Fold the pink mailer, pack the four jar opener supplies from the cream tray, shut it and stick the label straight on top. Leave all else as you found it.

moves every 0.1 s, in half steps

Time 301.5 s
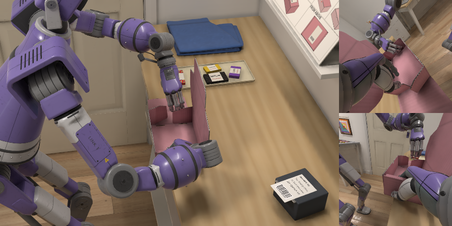C538 R503815581451587508490485598003t516542624i521560625m504561625r488561621e469773519 L506799638518598501481503598016t516467623i522437625m504436625r487437622e435754702

L459474462477486513500t499506501i499496500e473494513
L453484457473482513500i499498500m500497500
L453486455471482513500t500502500
L450490451471482513500
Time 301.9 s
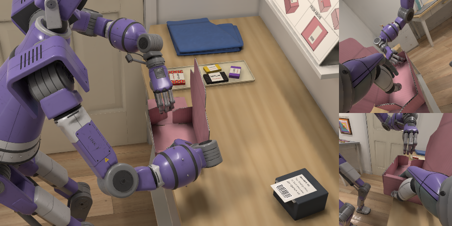C538 R503815581452587508490485598003t516542623i523560625m505560625r488560621e469773519 L494794627509598482467520592025t515473624i521433625m504433625r487432622e428754704

L451492443471482511500
L456502435473482507500
L459510426472480503500
L460518414472480499500
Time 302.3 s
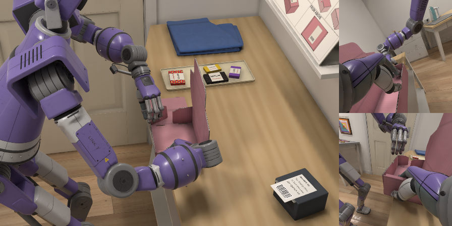C538 R503815581452587508490485598003t516542623i523560625m505560625r488560621e469773519 L485794614508594466455534582025t515473624i521433625m504433625r487432622e420759703

L462520412473480497500
L466522411475480495500
L470528417477482497500
L484540431484486498500
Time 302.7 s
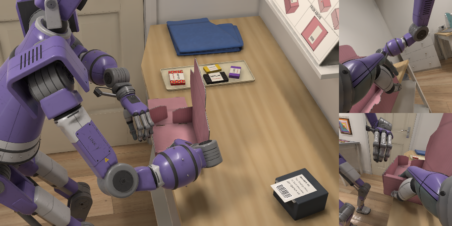C538 R503815581452587508490485598003t516542623i523560625m505560625r488560621e469773519 L478798594517586451445549567025t515473624i521433625m504433625r487432622e409773690

L498548450492492499500
L513540470
L523528487
L522514498
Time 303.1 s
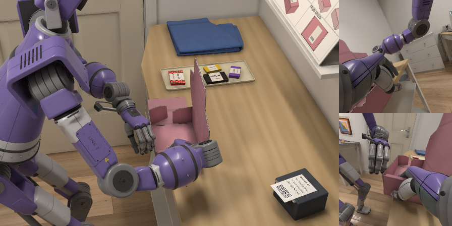C538 R503815581452587508490485598003t516542623i523560625m505560625r488560621e469773519 L480806587519584448443552563025t515473624i521433625m504433625r488433621e408779683

L516504502
L512504503
L512504503
R496524500492500519500 Lr499497501
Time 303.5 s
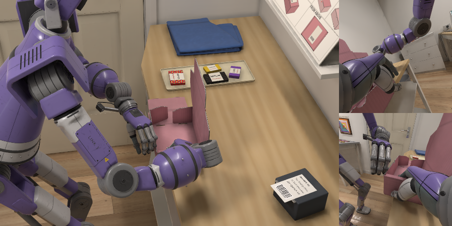C538 R503815581452587508490485598003t516542623i523560625m505560625r488560621e469773519 L481806587519583448443552563025t515473624i521433625m504433625r488434621e410779682

R498528500492500521500t503527486i497484494m500492497r500496499
R498532500491500523500t501510496i499495498m500497499r500499500
R498536498491500525500t500499500i501500500m500501500r500501500 Lr499496501
Rt500499500i501501500m500501500r500502500
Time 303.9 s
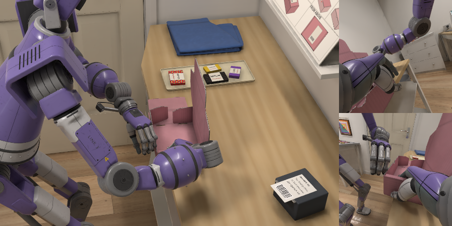C538 R503815581451587508490485598006t516540624i523561625m505561625r488561622e469773519 L481806587519583448443552563025t515473624i521433625m504433625r488433621e410779682

R496536498489500523500t500499500i501502500m500502500r500502500 Lr499496501
hold
hold
hold
Rr500499500
Rt500501499r500498500
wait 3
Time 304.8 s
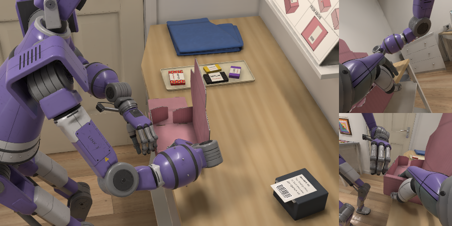C538 R503816581452587508490485598009t516539623i524564625m505563625r488562622e469773519 L481806587519583448443552563025t515473624i521433625m504433625r488432622e410779682

R496532498t499496501i497498500m499498500 L482486518
R496530498490500521500i497496500m499495500 L460472539502502500500t500503500i500497500m500497500r499495500
R494526499492500519500i498495500 L459470561506504497500t500506500i500494500m500495500r500495499
R494522499492498519500t500506498i499496499m500499499r500498499 L470476576512506497500i500495500m500495500r500497499
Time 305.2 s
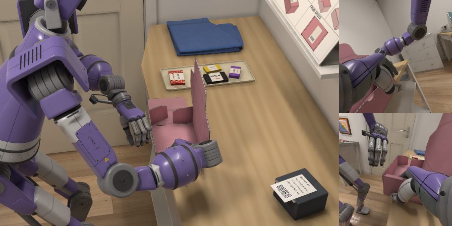C538 R503816581452587508490485598011t516536624i521562626m504561626r488562622e469773519 L475802592520584449444552564029t515475624i521431625m504431625r487428622e404773690

R492522497t502521491i499489495m501496497r500496499 L478480587516508496500r501500500
R490522497492498517500t504533483i499482491m501491495r500495498 L482480589516508496500
R485522496492496517500t505532482i499480491m501490495r501494498 L482482593516510496500
R481522496 L484484592516510496500
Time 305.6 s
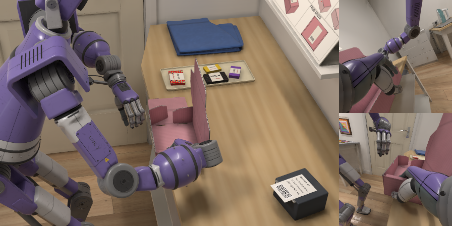C538 R503815581451587508490485598003t515542622i520560625m504560624r487560621e469773519 L469797614520589459450545574037t515479624i521428625m504427625r488427622e403752708

R479522496492494517500 L492488585514510498500
R475522495 L499490583512510499500e498408534
R473524495492494515500 L507496582508510501500e486440518
R475524495 L512498585506512503500
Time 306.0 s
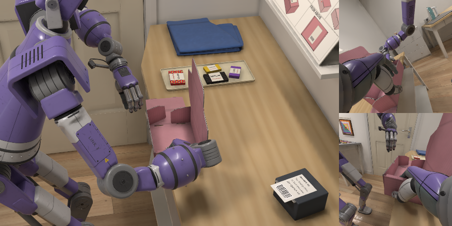C538 R501815581451587507488485598003t515543622i519561625m505561624r488560622e468773518 L469795632518592466456539581037t515479624i521428625m504427625r488427622e403732716

R475522495492494515500 L520498584506512503500
R475522493 L526498588506512501500
R477524495 L535502579506514503500
L547508563506514503500
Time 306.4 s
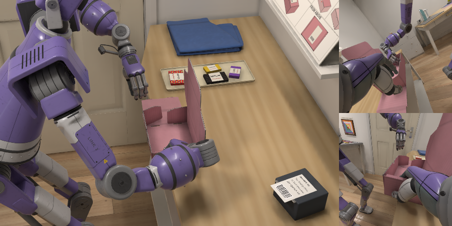C538 R499815580451587506486486598003t515543622i519561625m505561624r488560622e467773517 L474795650514594468464534587037t515479624i521428625m504427625r488427622e402727717

L547510541506510503500
R485522496 L526506517
R487522495
hold
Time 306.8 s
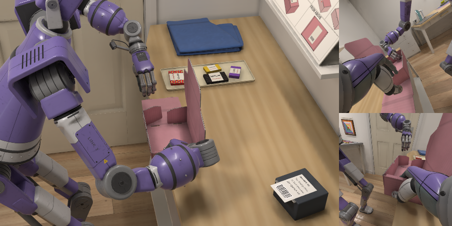C538 R499815580451587506486486598003t515543622i519561625m505561624r488560622e467773518 L480796656511595470467532589037t515479624i521428625m504427625r488427622e405733716

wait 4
L502502500
hold
L502502500
hold
hold
hold
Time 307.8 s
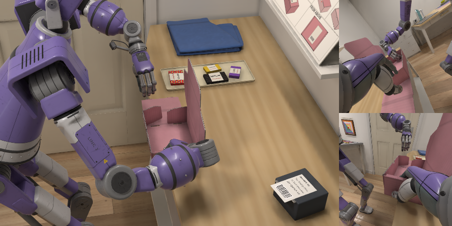C538 R499815580451587506486486598003t515543622i519561625m505561624r488560622e467773518 L480797656511595471467531589037t515479624i521428625m504427625r488427622e405733716

Le493518495
Le485532490
Le482544484
Le482548480
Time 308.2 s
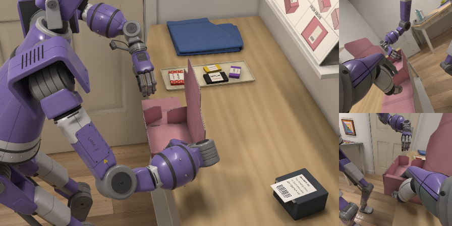C538 R499815580451587506486486598003t515543622i519561625m505561624r488560622e467773518 L480797656511595470467532589037t515479624i521428625m504427625r488427622e403739714

Le481554476
Le482560470
Le484568462
Le487572455
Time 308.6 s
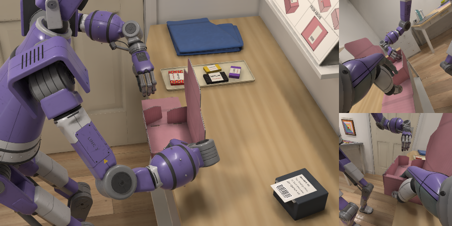C538 R499815580451587506486486598003t515543622i519561625m505561624r488560622e467773518 L480797656511595470467532589037t515479624i521427625m504427625r488427622e399752708

Le492572449
Le498570444
Le503570439
Le509564439
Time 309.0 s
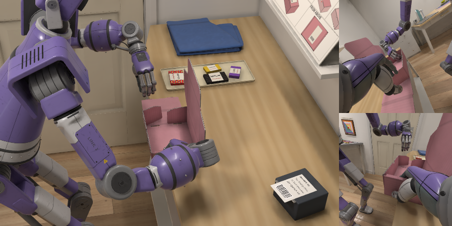C538 R499815580451587506486486598003t515543622i519561625m505561624r488560622e467773518 L480797656511595470467532589037t515479624i521427625m504427625r488427622e397767696

L502500500e509540459
Le506512485
hold
hold
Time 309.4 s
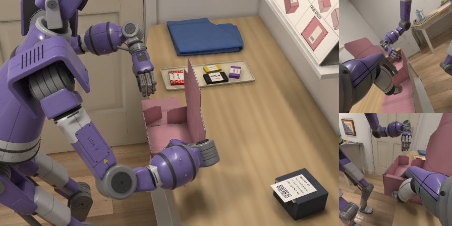C538 R499815580451587506486486598003t515543622i519561625m505561624r488560622e467773518 L480797656511595471467531589037t515479624i521427625m504427625r488427622e399772690

R492526497492498517500 L515534492502502500500
R496528498490500519500 L530562482502506500500
R496532498488500519500 L537556470502510502500
R496536498488500521500 L538536459504516502500
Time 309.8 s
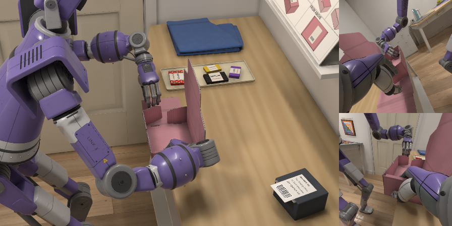C538 R500815581451587506486486598003t515542622i519561625m505561624r488560622e468773518 L485806651509595471472530591037t515479624i521427625m504427625r488427622e404775688

L535518452508522501500
R494536497 L533508450510526503500
L530504446510526503500
L526502443508524501500
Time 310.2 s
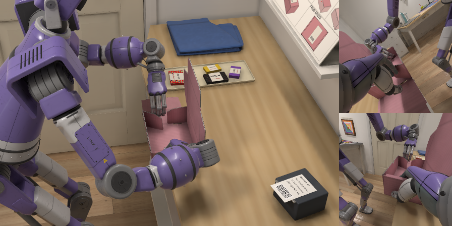C538 R500815581451587506486485598003t516542622i519561625m505561624r488560622e468773518 L491808640502597477490523597036t515479624i521428625m504427625r488427622e418777685

L506502445506518501500
L489502455502512500500
L491502505498498500500
L500498556494482501500
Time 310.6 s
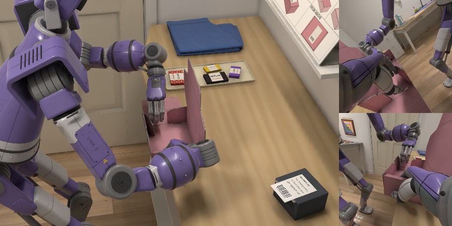C538 R500815581451587506486485598003t516542622i519561625m505561624r488560622e468773518 L489808634501598479495521598037t515479624i521428625m504427625r488427622e421778683

L493492577490472499500e442492525
L478488569488468497500e426494519
L463486548488468499500
L457486529488470501500t500497500i500502500m500503500r500503500
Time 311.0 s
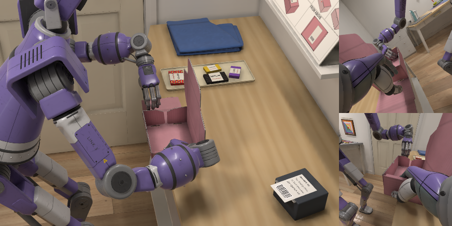C538 R500815581451587506486485598003t516542622i519561625m505561624r488560622e468773518 L483805649509595471472530591037t515479624i521428625m504427625r488427622e406776687

L445492494484470502500t500495500i500504500m500505500r500505500
L437498461480472504500i500505500
L439502441480474504500t501491498i500505499m500502499
L450502431482478504500t500499500i500501500m500501500
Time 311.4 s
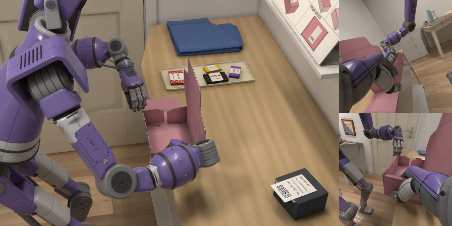C538 R500815581451587506486485598003t516542622i519561625m505561624r488560622e468773518 L470804640514591461454541578023t516471623i521434625m504432625r488432622e385776680

L471504419484482504500t500494499i500503500m500502500e442512432
L496506408486486502500t501486496i500508498m500505499
L513508404488490501500t500503501i500499500m500500501
L519508401490492501500m500498501
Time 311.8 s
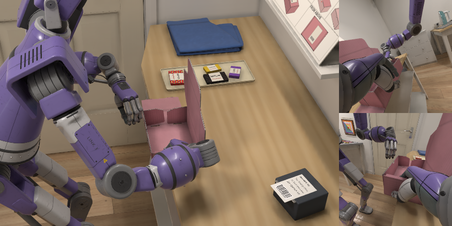C538 R500815581451587506486485598003t516542622i519561625m505561624r488560622e468773518 L468805623517587454446547570013t516464622i521438624m504435625r488432622e377779667

L521508399490492501500e506526427
L521508401490492499500e505524421
L522508409492492499500e507518439
L522506427494494501500e515510472
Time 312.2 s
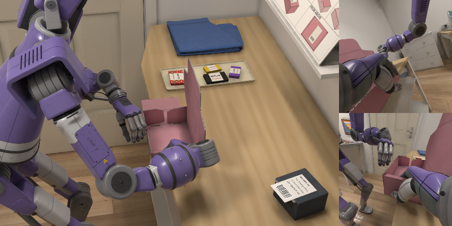C538 R500815581451587506486485598003t516542622i519561625m505561624r488560622e468773518 L472806602520584450442551564026t515474624i521433625m504433626r488432622e379784652

L524504447e521510488
L525504469e524508499
L524504485e523508511
L520504498e518504520
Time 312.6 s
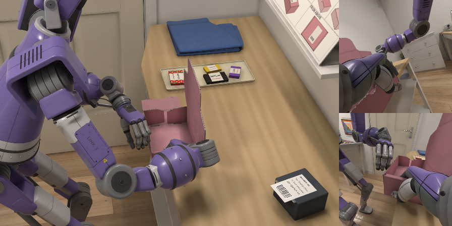C538 R500815581451587506486485598003t516542622i519561625m505561624r488560622e468773518 L476806593520584449442552562026t515474625i521433625m504433626r488434621e384786652

L517504504e512502513
L509506507r499497501e503500508
L487508526500498500500r499496501
L463514548500494498500t500502500i500498501m500498500r498494501
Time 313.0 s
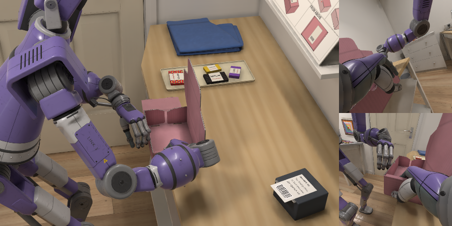C538 R500815581451587506486485598003t516542622i519561625m505561624r488560622e468773518 L474807597522583449441553562027t515474625i521433625m504432626r488431622e383785655

L461522563497486492500t500508500i500492501m500492500r499491500
L471530568496478486500t500513500i500487500m500487500r500488500
L480536569496472484500t500516500i500484500m500484500r501487500e430460508
L484538570496470482500t500517500i500483500m500483500r501484500e438464487
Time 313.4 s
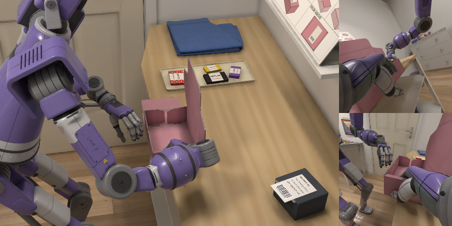C538 R500815581451587506486485598003t516542622i519561625m505561624r488560622e468773518 L468813611538579452438561550058t515489625i521416626m504416626r488417622e368777661

L486540570498470482500t500512500e450474463
L486542572498470482500i500494499e459482438
L486540568498470482500e472492429
L486540568498470482500e483496440
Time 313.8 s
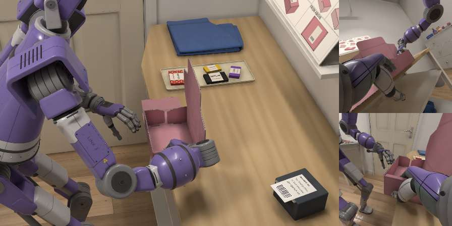C538 R500815581451587506486485598003t516542622i519561625m505561624r488560622e468773518 L465820625556572460437569536076t515498625i521408625m504408626r488407622e359772649

L485538566498470482500e495500456
L486538568496470482500e505506457
L488538568496470482500e517514454
L488540570498470482500e528522459
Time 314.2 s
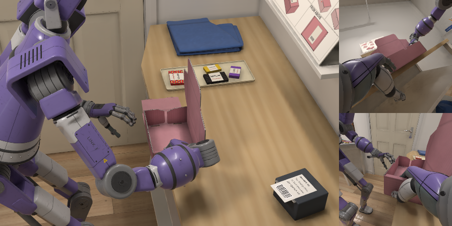C538 R500815581451587506486485598003t516542622i519561625m505561624r488560622e468773518 L461828642575561474442579518076t515499625i521407625m504408626r488407622e360774640

L492538575498476486500
L499536579499484492500
L507538582500492496500
L520536572
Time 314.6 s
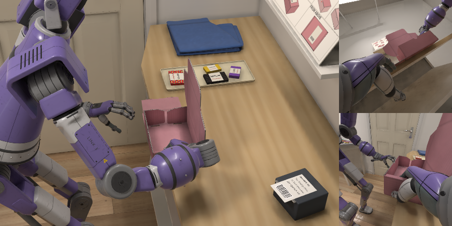C538 R500815581451587506486485598003t516542622i519561625m505561624r488560622e468773518 L461836659581555482446583512076t515499625i521407625m504408626r488407622e367779641

L540534554
L552530532e550524535
L540518514e531514521
L517508504
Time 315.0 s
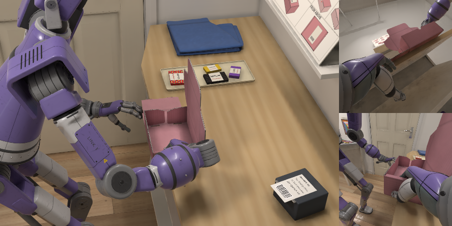C538 R500815581451587506486485598003t516542622i519561625m505561624r488560622e468773518 L469840665581556482446583512076t515499625i521407625m504408626r488407622e377784648

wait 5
L504502500
hold
hold
L525500503
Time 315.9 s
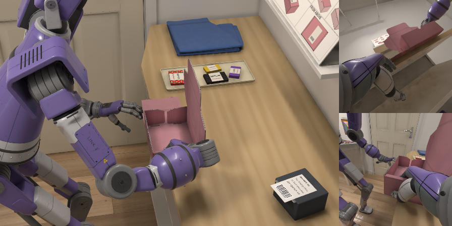C538 R500815581451587506486485598003t516542622i519561625m505561624r488560622e468773518 L469841665581556482445583512076t515499625i521407625m504408626r488407622e377784648

L543492505t500501500i500501501
L535468506t500499500
L515444504t500498500i500502500m500502500r500501500
L504432502t500494501i500503500e454478505
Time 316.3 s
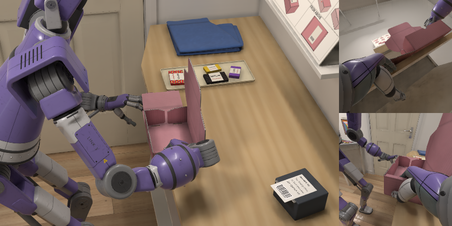C538 R500815581451587506486485598003t516543622i519561625m505561624r488560622e468773518 L474832666581556482445583513073t515498625i521409626m504409626r488408622e376784648

L506430499500504500500t500484500i500509500m500504499r500504500
L509426493500510502500t501472498i500516500m500508499
L511430489500514502500t502470495i500518499m500509499r500505500
L514432484501520506500t500510499i500496499m499500500
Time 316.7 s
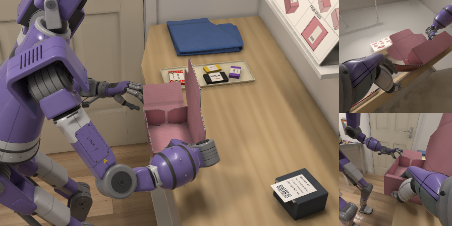C538 R500815581451587506486485598003t516543622i519561625m505561624r488560622e468773518 L475818664579557477445582516035t516471623i521425626m504418625r488412622e368778653

L516436482503526510500t499515501i500495500m499502500r500508500e483468578
L518440478505532511500t499518502i500492500m500498501r500503500e495462597
L517446476505534511500t499504500i500499500m500501500r500503500e507462600
L518454478508532513500t500501500e519460598
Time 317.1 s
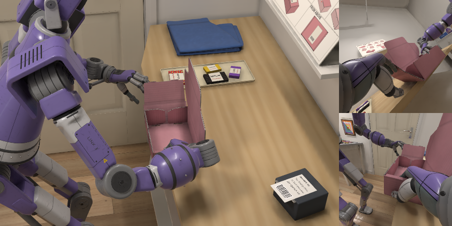C538 R500815581451587506487485598003t516543622i519561625m505561624r488560622e468773518 L478804658566565462444576533054t515487624i521419625m504418625r488418622e366771672

L518460478510532513500t500498500i500501500m500503500r500503500
L520466478512532515500t500495500i500502500m500501500
L520472478514532515500t500488499i500506500m500503500r500503500
L522474477514532515500t501480497i500510499m500505499
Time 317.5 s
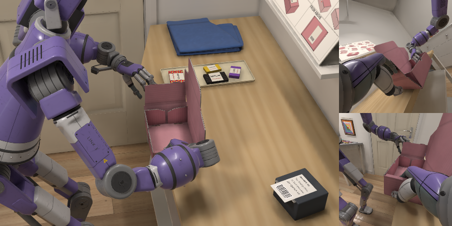C538 R500815581451587506486485598003t516543622i519561625m505561624r488560622e468773518 L480797653548575455447566553041t515479624i520425625m504421625r488421622e374761692

L520476478514530515500t501481496i500510498m500507498r499503500
L519476476516530514500t500507501i501497500m500502500
L519478476518528514500i501492501m500500501r500502499e577450560
L521482475520528514500t499513502i501491501e578458548
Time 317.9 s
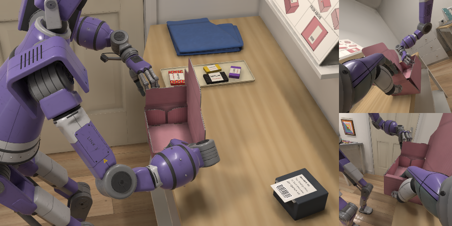C538 R500815581451587506486485598003t516543622i519561625m505561624r488560622e468773518 L483793648530585456454553571039t515479624i521426625m504425625r487424621e389751706

L519486476519528512500t500504500i500495501r500502500e574474530
L519488476521528510500m500501500
L519490474521528510500t500499500i500500501m500502500r500502500
L521490471521528512500t500495500i500502500m500501500
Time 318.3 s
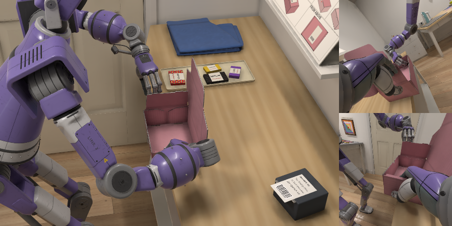C538 R500816581451587505486486598003t516543622i519561625m505561624r488560622e468773518 L485790643515593466467537587040t515481624i521425626m504426625r487426622e405749710

L519492472519526510500t500492499i500503499m500501499
L517498476513520507500t500495500m500499500
L514506480504516504500t500503500i500499500m500497501r500498500
L512512485498512500500t500509501i500495501m500494501r500496500
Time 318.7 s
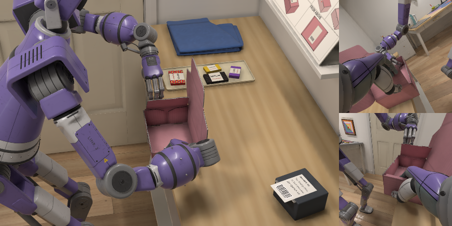C538 R500816581451587505486486598003t516543622i519561625m505561624r488560622e468773518 L487790639506596471479529593035t515477624i521427625m504427625r488425621e416753707

L512514485496510498500t500506501i500497501m500496501r500498500
L512516485496508498500t500508500i500492500m500492500r500495500
L513518486494506499500t500502500i500494500m500498500r500499500
L511522489492504499500t500507500i500488500m500493500r500494500
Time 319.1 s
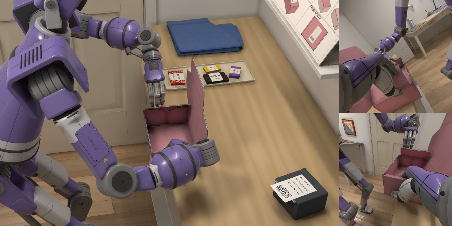C538 R500816581451587505486486598003t516543622i519561625m505561624r488560622e468773518 L489793636506594467485534593048t515485624i521423625m504421625r487421621e419757704

L507526491490500499500t500502500i500492500m500497500r500498500
L507528493490500499500t500507500i500487500m500494500r500494500
L507528493490500499500i500489500r500495500
Li500492500m500496500
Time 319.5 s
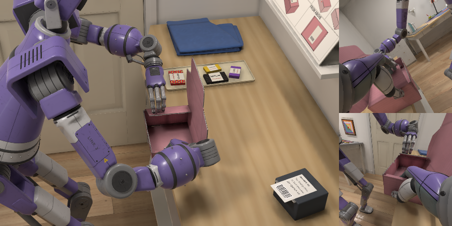C538 R500816581451587505486486598003t516543622i519561625m505561624r488560622e468773518 L490798634507591460485541590064t515492624i521409625m504416625r487414621e419761702

L506510497i500502500m500496501
L504504500i500506500
hold
Lm500498500
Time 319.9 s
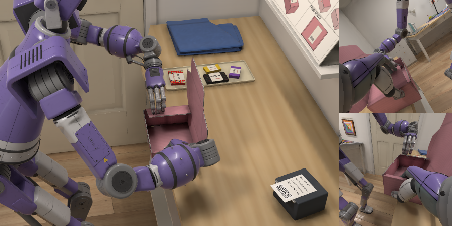C538 R500816581451587505486486598003t516543622i519561625m505561624r488560622e468773518 L490798634507591460485541590064t515492624i521414625m504414625r487414621e418762701

hold
L506510499t500499500i500501500m500499500r500503500
L510522497500502500500t500492500i500505500m500503500
L511530495506502501500t501481499i500511500m500506500r500504500
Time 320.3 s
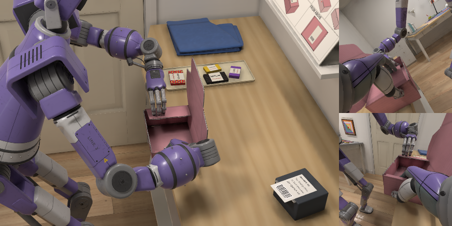C538 R500816581451587505486486598003t516543622i519561625m505561624r488560622e468773518 L490800633507591460486541590061t515490624i521415625m504413625r487416621e419763700

L511528491521500504500t502469494i499518498m500511498r500502500
L509528489531500507500t501477496i499514499m500509499r500505500
L507534487533500506500t500486498i500506500m500503500
L504538485529500505500t499493499i500499500m500499501
